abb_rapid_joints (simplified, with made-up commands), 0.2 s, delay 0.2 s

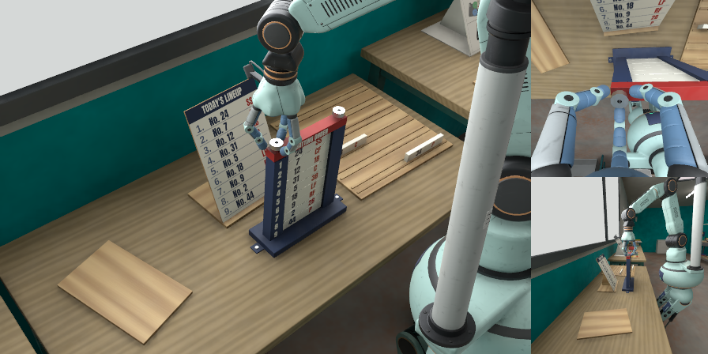R joints -31 8 113 -4 53 154, 348 214 292, -1 1 -100, -50 -87 0, 33, tips 0 -25 147, 21 13 147, -21 13 146. Torso joints 282. Base. Camera -317 796 1036, 55 -47 -69, -62 -78 3
MoveAbsJ [-31.4,8.0,112.6,-4.1,53.1,153.6], v10, fine, tool0;
g_MoveTo 33.3;
Set_thumb [0.0,-24.7,146.8];
Set_index [21.2,12.8,146.7];
Set_middle [-21.1,12.5,146.3];
Set_torso [281.9];
Set_base [0.0,0.0,0.0];

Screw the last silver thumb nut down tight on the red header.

MoveAbsJ [-31.6,8.3,112.2,-4.4,53.7,102.9], v10, fine, tool0;
Set_thumb [0.0,-24.3,146.1];
Set_index [20.9,12.6,146.3];
Set_middle [-20.8,12.6,146.0];
